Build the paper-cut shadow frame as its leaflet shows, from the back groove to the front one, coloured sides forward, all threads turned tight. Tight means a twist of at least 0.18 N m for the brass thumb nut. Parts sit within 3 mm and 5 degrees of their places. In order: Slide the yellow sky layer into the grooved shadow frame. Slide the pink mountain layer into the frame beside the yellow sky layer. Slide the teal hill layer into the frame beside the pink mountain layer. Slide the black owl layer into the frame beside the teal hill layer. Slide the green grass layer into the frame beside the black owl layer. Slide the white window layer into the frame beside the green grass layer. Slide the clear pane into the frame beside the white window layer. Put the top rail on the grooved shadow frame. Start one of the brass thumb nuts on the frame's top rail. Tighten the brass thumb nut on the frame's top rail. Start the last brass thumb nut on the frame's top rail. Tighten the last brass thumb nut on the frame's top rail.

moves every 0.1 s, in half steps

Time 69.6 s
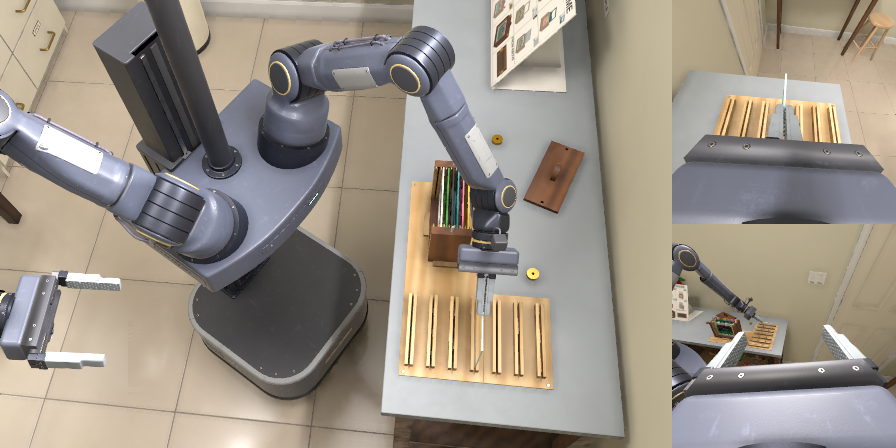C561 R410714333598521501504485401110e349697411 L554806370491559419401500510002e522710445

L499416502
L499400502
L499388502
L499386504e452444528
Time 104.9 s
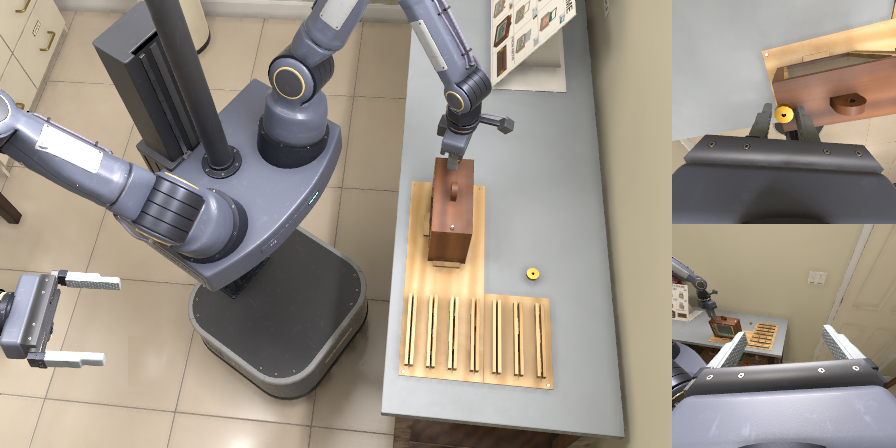C561 R409714333598521501504484401110e349697411 L547803458500600500469500405034e510687495

L498500503500396500500
L499500502500394500500
L500500500500390500500e490492476
L500500500500392500500
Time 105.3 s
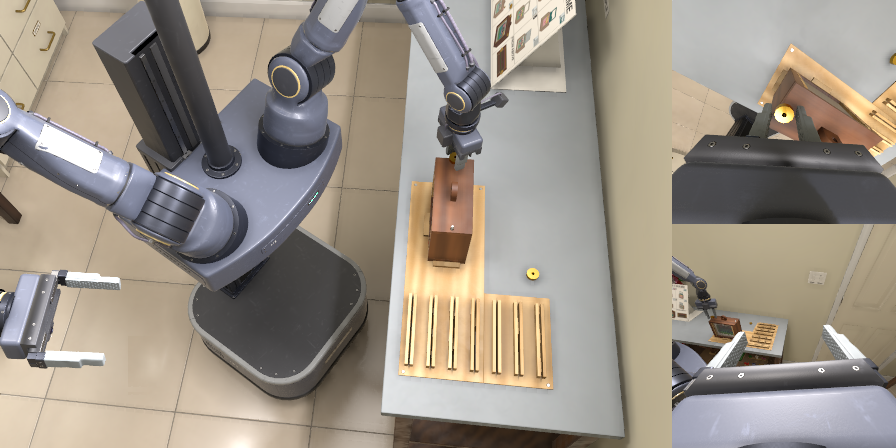C561 R409714333598521501504484401110e349697411 L547803458500600500544500410034e508685491

L500498500501392498500
L499498502500392500500
L499500502500390500500
L499500502500392500500
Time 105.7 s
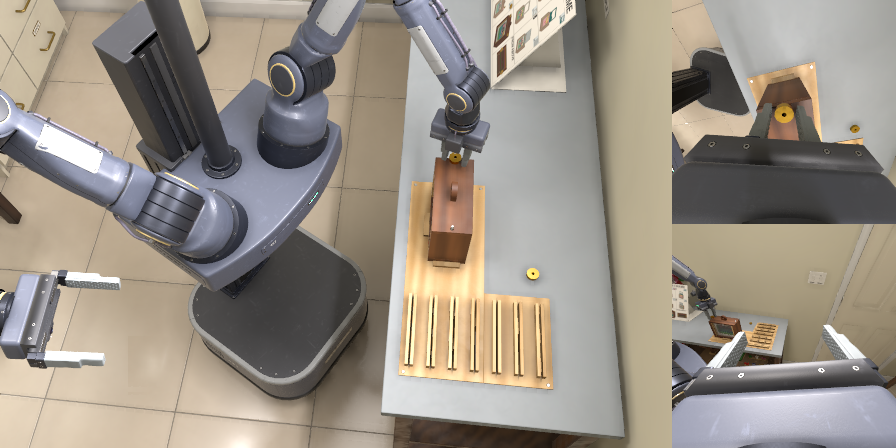C561 R409714333598521501504484401110e349697411 L547803458500600500595500468034e506684487

L499500502500392500500
L499500502500390500500
L500500500500394500500e490496469
L500498500500390500500
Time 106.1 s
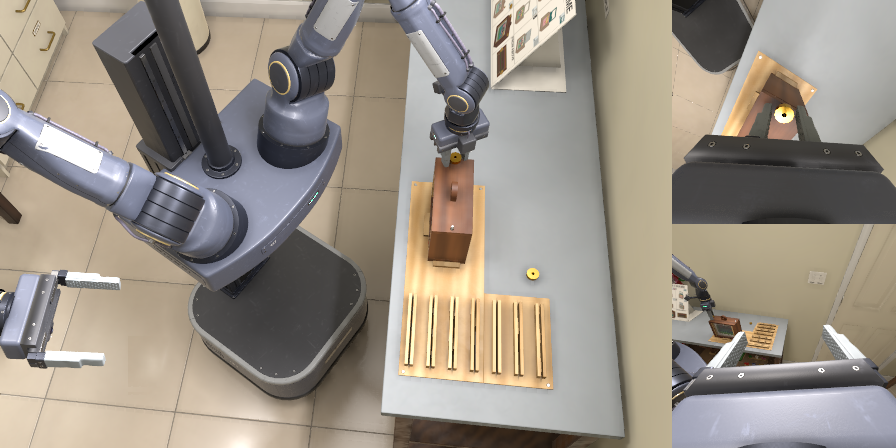C561 R409714333598521501504484401110e349697411 L547803458500600500594500535034e505683482

L500498500500390500500
L499500502500394500500
L499500502500394500500
L499500502500392500500
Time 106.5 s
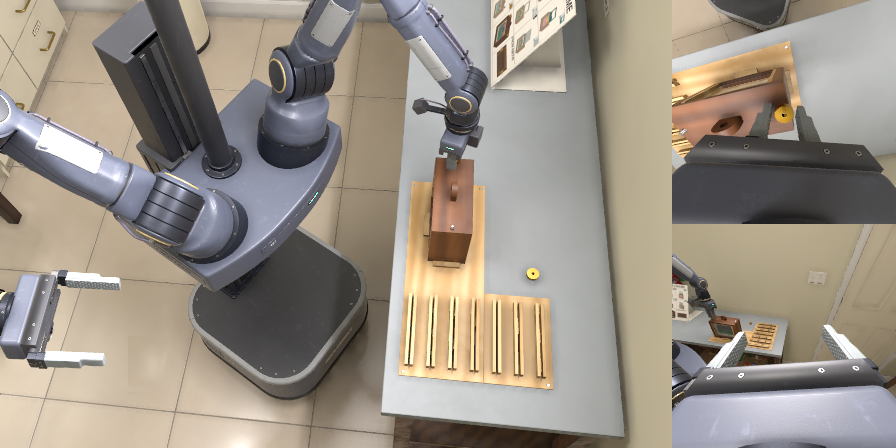C561 R409714333598521501504484401110e349697411 L547803458500600500542500591034e502683475

L499500502500390500500e486500457
L501500503500392500500
L499500502500394500500
L500500500500394500500
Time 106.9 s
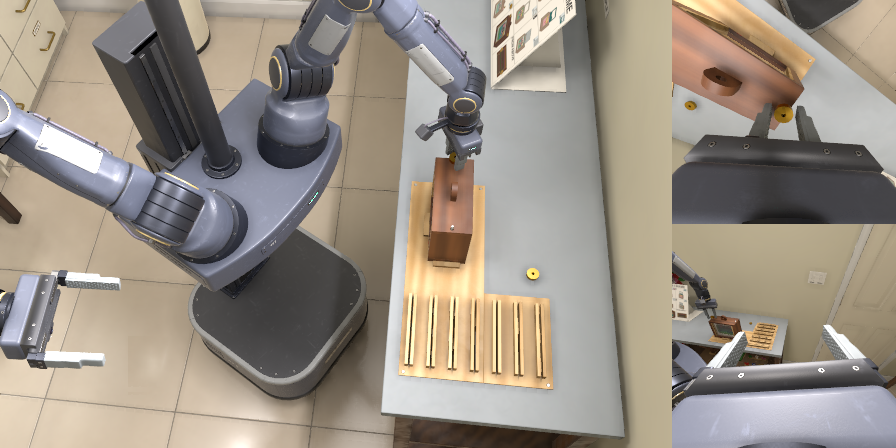C561 R409714333598521501504485401110e349697411 L547803458500600500455499589034e499683467

L500498500500390500500
L501498503498394499500
L499500502498392499500e482514447
L499500502500392500500
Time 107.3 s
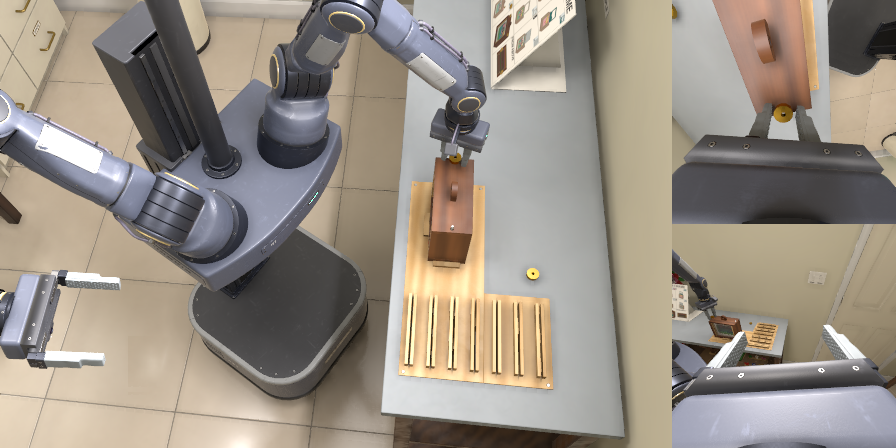C561 R409714333598521501504484401110e349697411 L547803458500600500405500531034e496685457

L500500500500394500500
L501500503500394500500
L501500503500392500500
L501500503500390500500
